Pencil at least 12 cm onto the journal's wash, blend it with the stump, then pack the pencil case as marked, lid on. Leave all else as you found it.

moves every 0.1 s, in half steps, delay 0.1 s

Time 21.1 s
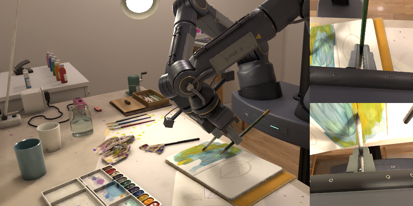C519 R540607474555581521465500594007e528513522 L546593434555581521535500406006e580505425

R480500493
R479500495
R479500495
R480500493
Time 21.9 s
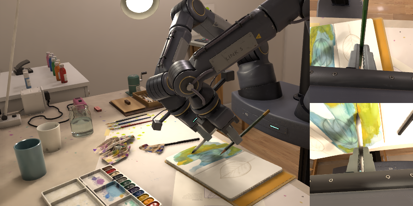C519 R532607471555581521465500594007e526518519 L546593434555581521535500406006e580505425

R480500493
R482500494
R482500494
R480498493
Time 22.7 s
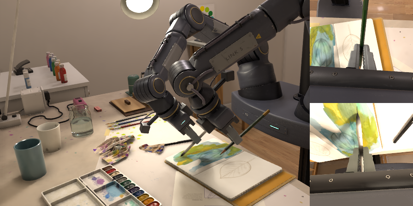C519 R523607467555581521465500594007e525523516 L546593434555581521535500406006e580505425

R488500496
R490500497
hold
hold
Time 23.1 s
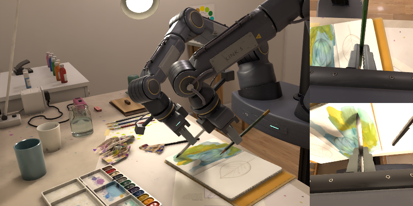C519 R520607466555581521465500594007e524526515 L546593434555581521535500406006e580505425

hold
R502486501 L504500501505510504500
R502474504 L510502500510524507500
R503460512503506502500 L518504498515540511500
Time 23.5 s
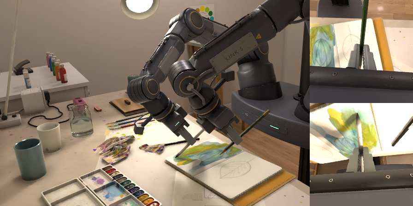C519 R519607466555581521465500594007e524526515 L546593434555581521533501406006e581505425

R507456525504516505500 L524504498519552514500
R508466547506534512500 L525506496523560516500
R509484570509548519500 L525506496523562516500e526494481
R509494580512554521500 L524506498521562515500
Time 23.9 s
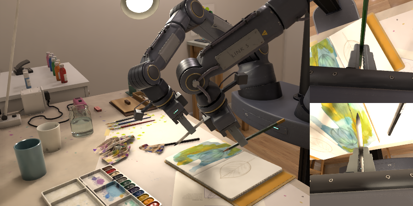C519 R520599471553583516476496597007e526516522 L550594433553584513498516401006e585503423

R509498583511556523500 L522506496523562516500
R509500583511558523500 L522506496523560516500
R508498585511558523500 L524506498524560515500
R507498586512558521500 L524506498524562515500
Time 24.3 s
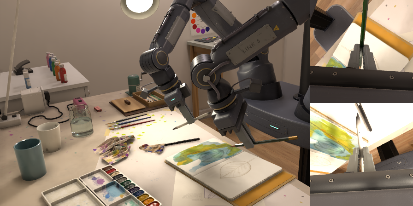C519 R522599488543590503518488598007e532499538 L554596432547588504454528416006e591500420

R509500587512558521500 L522508496523562516500
R510500586512556521500 L521508498521560515500
R507498586511556523500 L520506500521558515500
R507498589512558524500 L517504500518548513500
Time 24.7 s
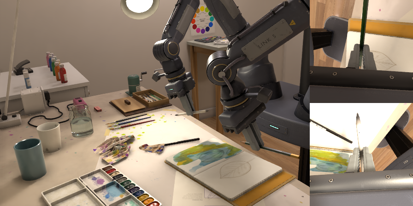C519 R524599505529596495558487580007e543488550 L559598431538592500420533449006e599498417

R506498588512558521500 L513502499511530508500
R506498588512556521500 L507500500506516505500
R507498583512552521500
R507498566510544517500
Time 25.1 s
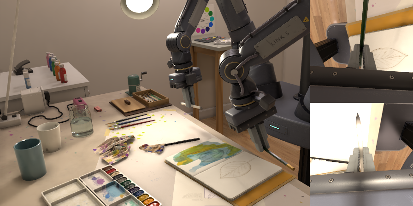C519 R525599523511599495587493549007e556480560 L561598431532595500408531474006e604497416

R505498545506530512500
R502498521504514505500
L502500501
R502500501
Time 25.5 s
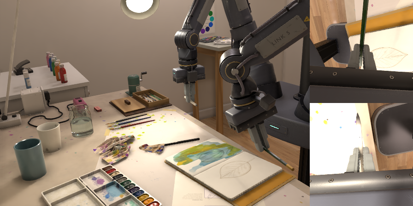C519 R525599534501600498596500527007e562478565 L561598431532595500408531475006e604496416

hold
R503500500
R507500487498490496500
R510500473496478492500
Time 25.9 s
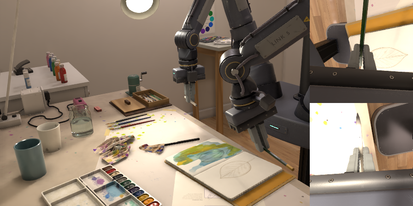C519 R525599534501600499596500527007e562478565 L561598431532595500408531475006e604496416

R518502451493462485500
R525504431490448480500
R529504422488440476500
R529504422488440476500
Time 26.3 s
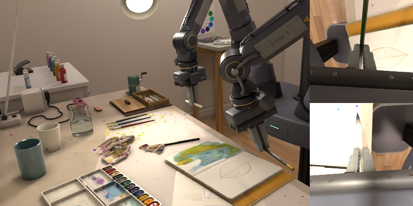C519 R529600524511599496586492550007e557480561 L561598431532595500408531474006e604496416

R530504423488440476500
R530504423488438476500
R528502424486438475500
R526502425486440478500
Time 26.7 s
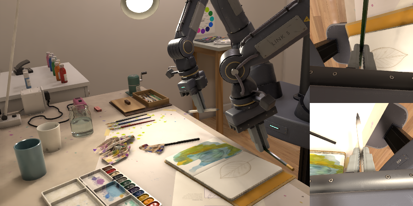C519 R534601508530595497554486583007e547485551 L561598431532595500408531474006e604496416

R527502428486440478500
R528504427488440476500
R528504427488440476500
R526504430489442477500
